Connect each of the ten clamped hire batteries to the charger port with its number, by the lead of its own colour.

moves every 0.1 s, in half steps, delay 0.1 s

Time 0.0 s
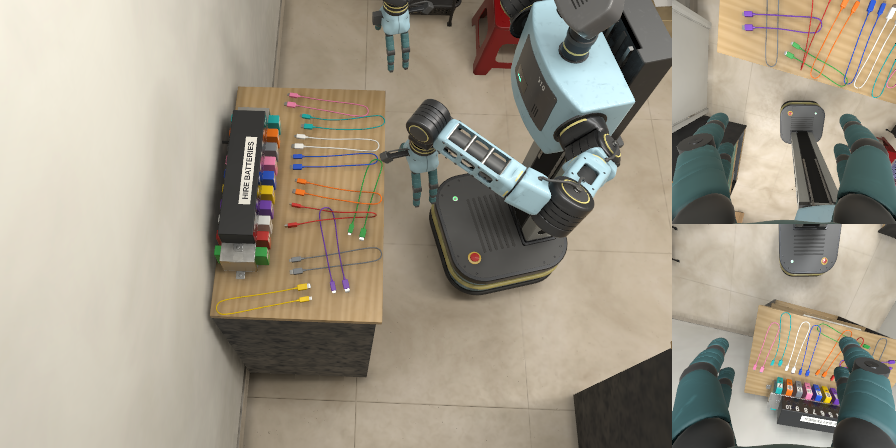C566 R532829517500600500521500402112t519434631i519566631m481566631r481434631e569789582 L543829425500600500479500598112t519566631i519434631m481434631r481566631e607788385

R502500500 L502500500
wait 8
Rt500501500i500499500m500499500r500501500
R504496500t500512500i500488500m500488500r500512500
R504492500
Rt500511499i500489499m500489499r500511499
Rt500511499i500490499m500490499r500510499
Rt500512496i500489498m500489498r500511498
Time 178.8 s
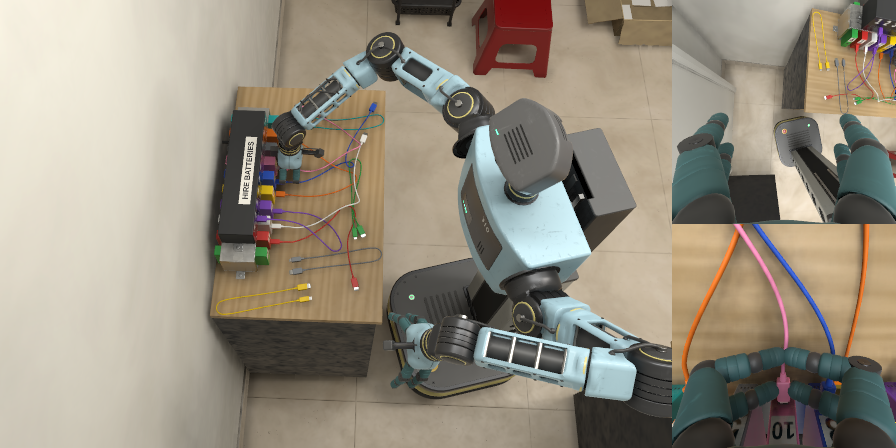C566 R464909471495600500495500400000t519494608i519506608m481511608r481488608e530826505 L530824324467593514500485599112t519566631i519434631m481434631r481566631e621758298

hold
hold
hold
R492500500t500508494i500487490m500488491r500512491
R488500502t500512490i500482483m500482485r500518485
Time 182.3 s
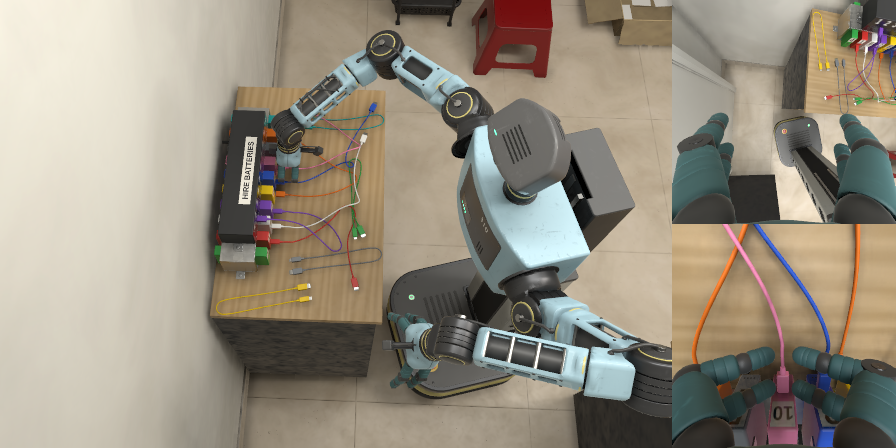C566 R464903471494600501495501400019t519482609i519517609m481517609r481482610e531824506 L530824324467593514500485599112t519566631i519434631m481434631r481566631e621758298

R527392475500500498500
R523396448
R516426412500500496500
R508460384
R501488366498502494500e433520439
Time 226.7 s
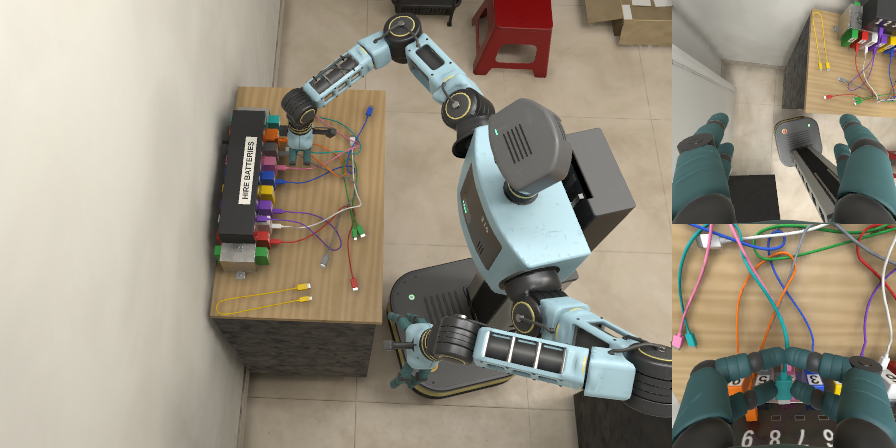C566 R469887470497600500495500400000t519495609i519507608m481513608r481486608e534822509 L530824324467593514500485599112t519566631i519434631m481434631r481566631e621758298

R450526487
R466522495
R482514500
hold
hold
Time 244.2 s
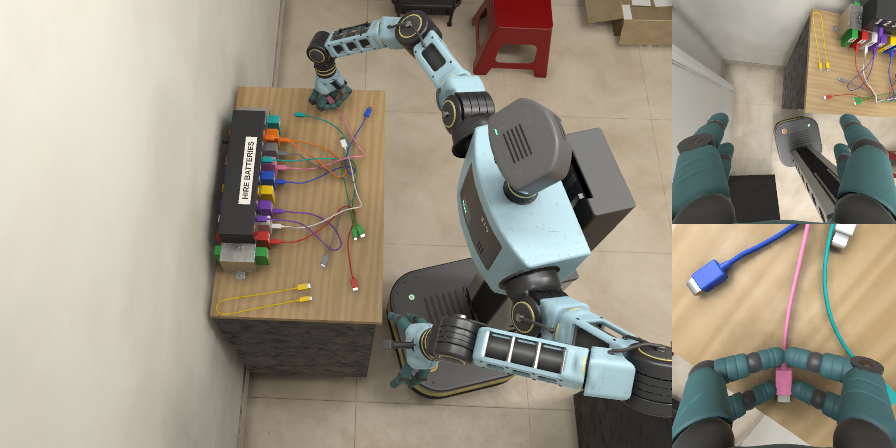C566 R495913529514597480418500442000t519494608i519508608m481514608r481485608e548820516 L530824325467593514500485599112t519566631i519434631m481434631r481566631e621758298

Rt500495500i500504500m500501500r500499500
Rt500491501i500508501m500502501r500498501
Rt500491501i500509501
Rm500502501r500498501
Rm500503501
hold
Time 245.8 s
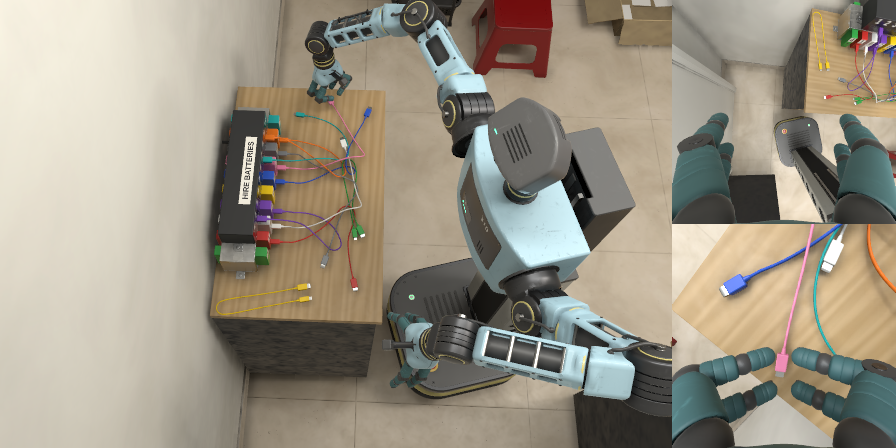C566 R493897528513598486427500431012t519485608i519514607m481514607r481486607e551807518 L530824325467593514500485599112t519566631i519434631m481434631r481566631e621758298

R452438477512438514500
R435472473510436514500t500499501
R427506471508436516500
R425530470508440516500m500501500
R427544471506446516500e464568481
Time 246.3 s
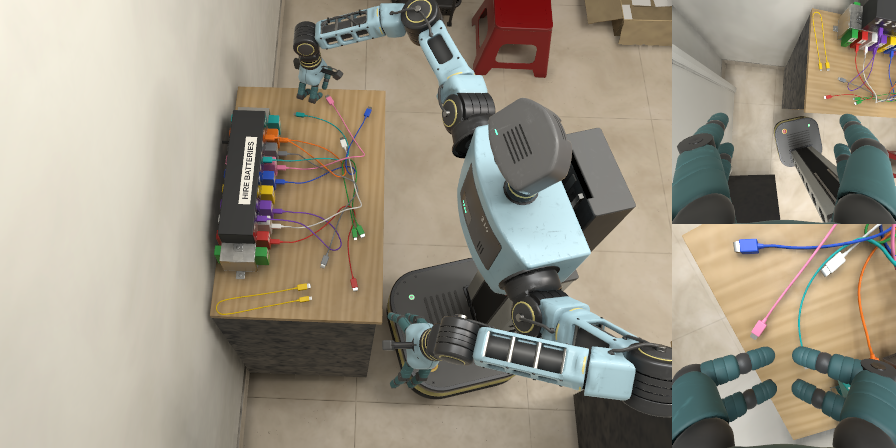C566 R480892523506600497467499406014t519485609i519515609m481515609r481485609e549813517 L530824325467593514500485599112t519566631i519434631m481434631r481566631e621758298

R436542475504458514500e464560477
R448534479502472510500
R466524485502486506500
R484514490502494504500
hold
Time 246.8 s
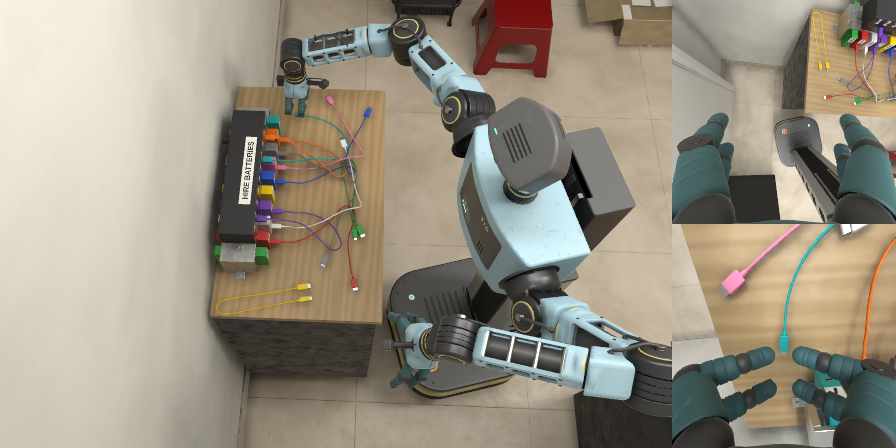C566 R469899519501600499487499401014t519485609i519515609m481516609r481485609e542823513 L530824325467593514500485599112t519566631i519434631m481434631r481566631e621757298

hold
R502498500
hold
R502500500
R510510498500502500500
R520524496500504500500
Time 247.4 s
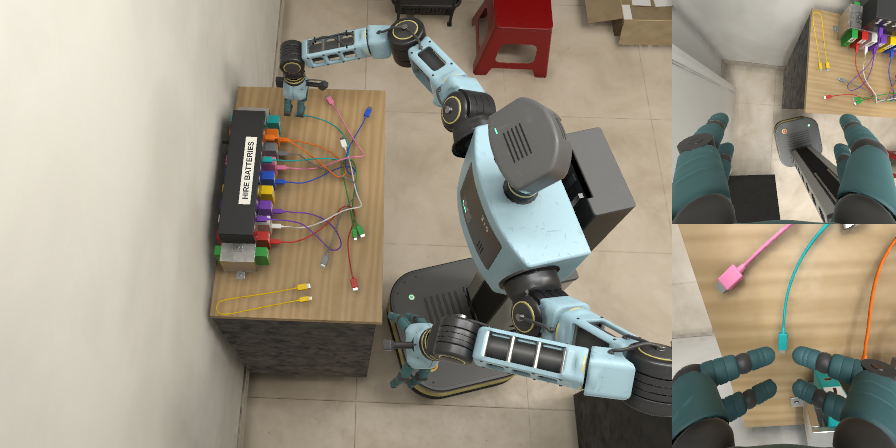C566 R469900519500600500487500401014t519485609i519515609m481516609r481485609e543823513 L530824325467593514500485599112t519566631i519434631m481434631r481566631e621757298

R532546497500508500500
R536562495500510500500
R530566497500508500500
R518558498
R510544498
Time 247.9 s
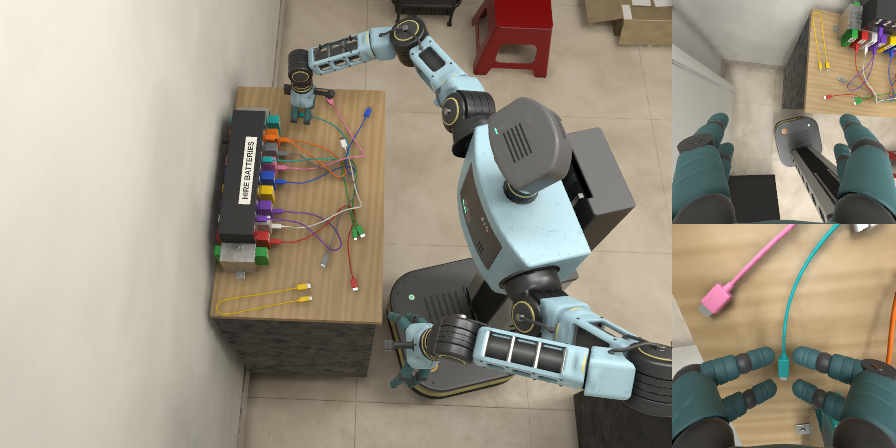C566 R475911519500600500482500402014t519485609i519515609m481516609r481485609e544825513 L530824325467593514500485599112t519566631i519434631m481434631r481566631e621757298

R504530498
R502516498
R502510498t500505500i500495500m500495500r500505500
R502510498500500500500
Rt500504501
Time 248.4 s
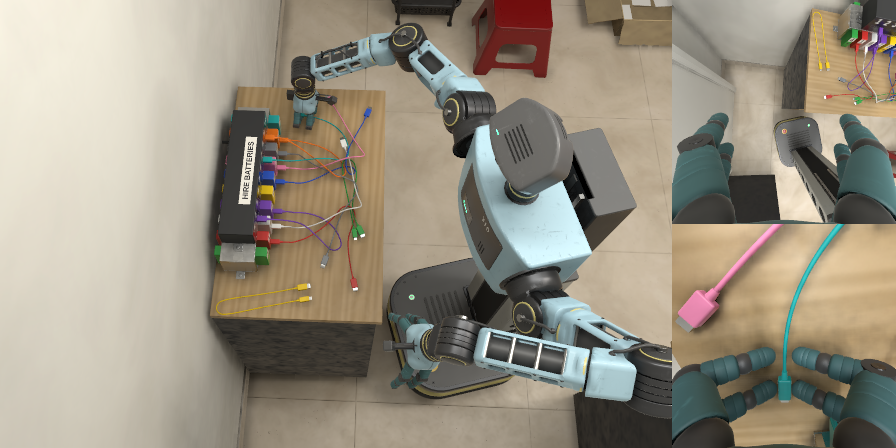C566 R475915519500600500481500402009t519488608i519513608m481514608r481487608e544827513 L530824324467593514500485599112t519566631i519434631m481434631r481566631e620757298

Rt500504501i500496501m500502501r500498501
Rt500504501i500496501
Rt500504501i500496501
Rt500504501i500496501m500501501
Rt500504501i500496501
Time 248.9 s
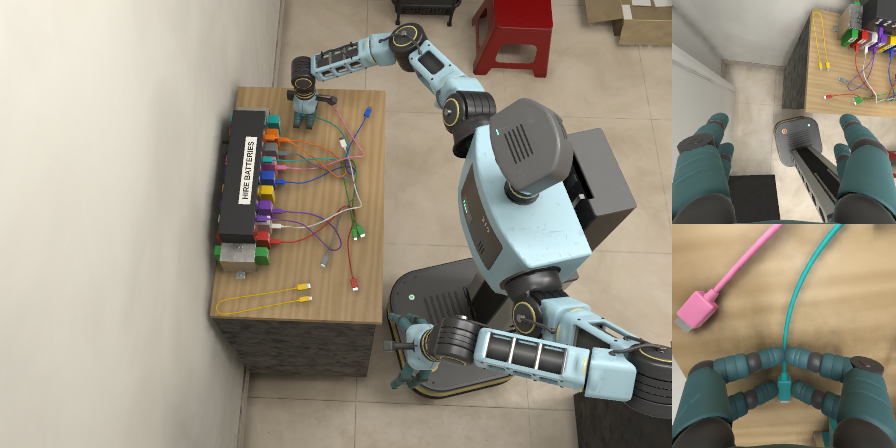C566 R475915519500600500481500402000t519494609i519507609m481514609r481486609e544827513 L530824324467593514500485599112t519566631i519434631m481434631r481566631e620757298

Rt500501500i500499500
Rt500501499i500497498m500497499r500503499
Rt500503497i500495496m500495497r500506497
Ri500493496m500493497r500507497
Rt500504498r500506497
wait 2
R502500500t500505497i500492495m500493496r500507496
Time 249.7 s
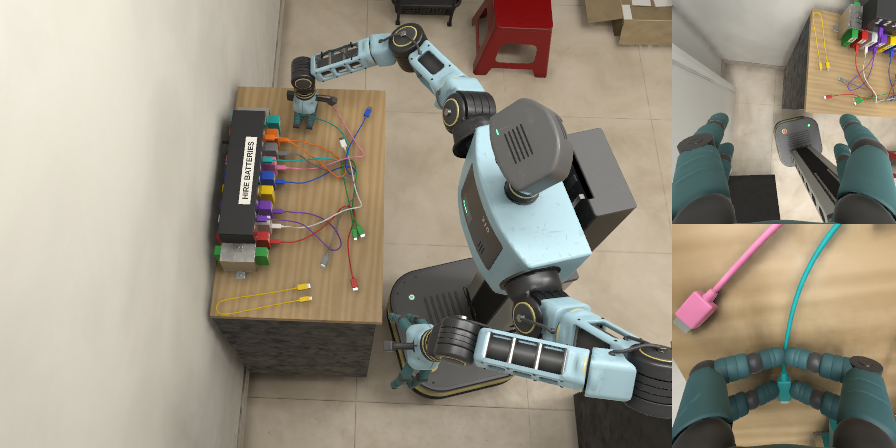C566 R475915519500600500481500402000t519494608i519507608m481512608r481488608e544827513 L530824324467593514500485599112t519566631i519434631m481434631r481566631e620757298

R502492500
R502480500
R502468500
R502464500
R504468500
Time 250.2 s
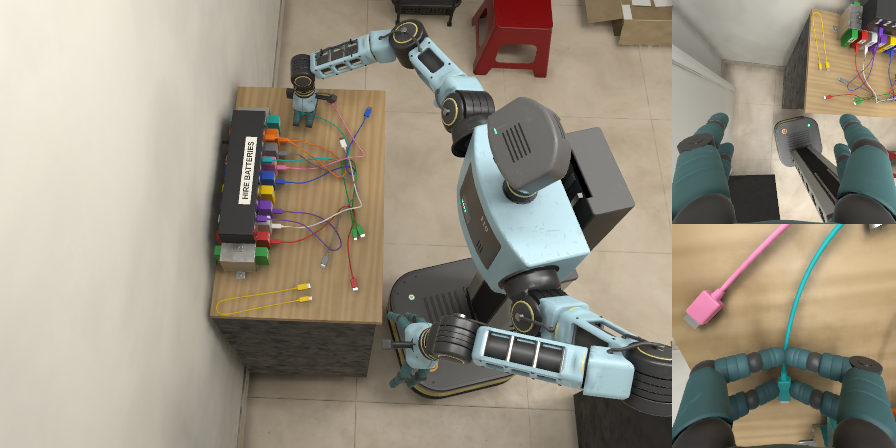C566 R475911519500600500481500402000t519494608i519507608m481512608r481488608e545824514 L530824325467593514500485599112t519566631i519434631m481434631r481566631e621757298

R502480498
hold
hold
R502498500
hold
hold
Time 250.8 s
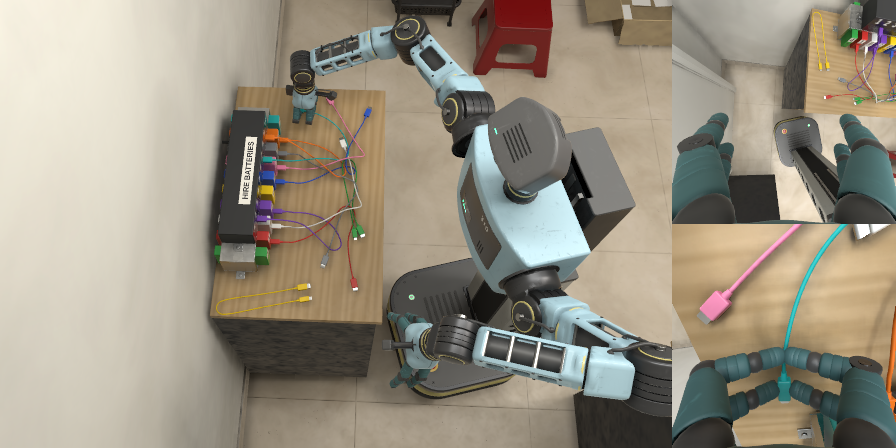C566 R475909519500600500481500402000t519494608i519507608m481512608r481488608e545823514 L530824325467593514500485599112t519566631i519434631m481434631r481566631e621757298

hold
R506482496
R512462492
R522430486500498502500
R528404483500496502500
R531384475500494502500
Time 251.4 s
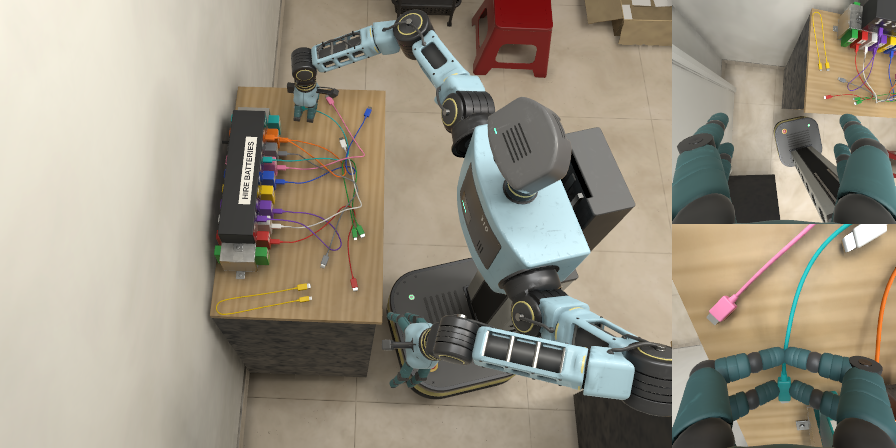C566 R477901518499600500482500402000t519494608i519507608m481512608r481488608e549814517 L529824325467593514500485599112t519566631i519434631m481434631r481566631e621757298

R529372469500492500500
R517366462500492500500e536424505
R505378456498490502500
R495434454498490502500
R489502454498490502500
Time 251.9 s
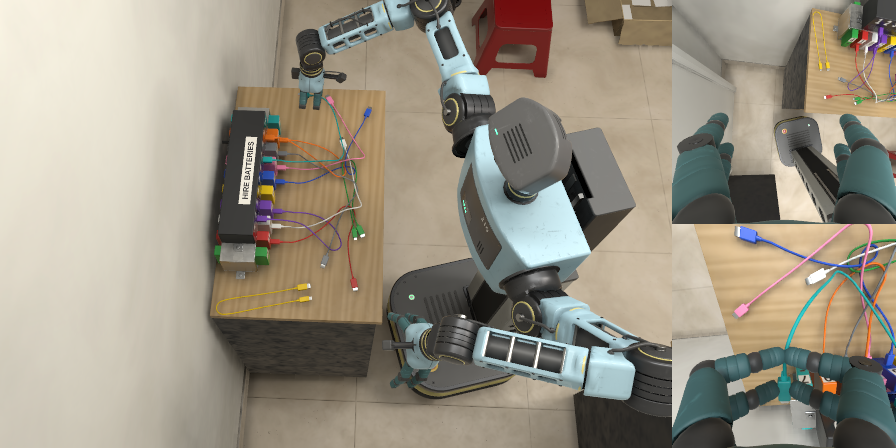C566 R480876510497600501488500401000t519494608i519507608m481512608r481488608e555799518 L530824324467593514499485599112t519566631i519434631m481434631r481566631e621758298

R487568466500492502500
R486608482500492502500
R482626492500494502500
R472628497500494502500
R464610497
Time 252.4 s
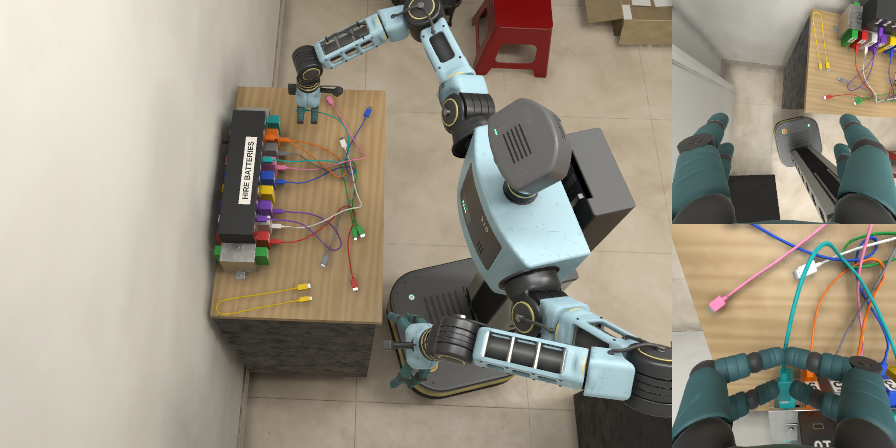C566 R477893505497600500494500400000t519494608i519507608m481512608r481488608e549814517 L530824325467593514500485599112t519566631i519434631m481434631r481566631e621758298

R462588499
R464560499
R470538499
R482518500
hold
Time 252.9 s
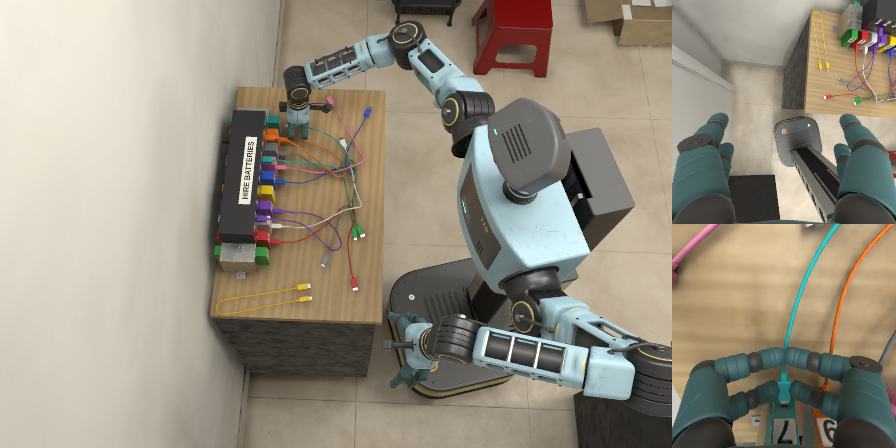C566 R469909505497600500495499400000t519494608i519507608m481512608r481488608e542828512 L530824325467593514500485599112t519566631i519434631m481434631r481566631e621758298

hold
hold
R498498500500500502500t500506495i500490493m500491494r500509494
R494498500t500507495i500489492m500490493r500510493
R490498500500500502500
